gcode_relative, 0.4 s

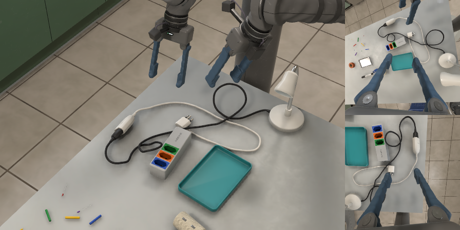R 507 -194 152, 29 -5 -96, -17 -99 0, 70. L 609 -17 291, 2 -34 -94, -71 66 -26, 62. Camera 1643 142 1269, -66 -18 -73, -28 96 1

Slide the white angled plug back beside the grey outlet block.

T1 G91 G1 X-0.2 Y0.1 Z0.7
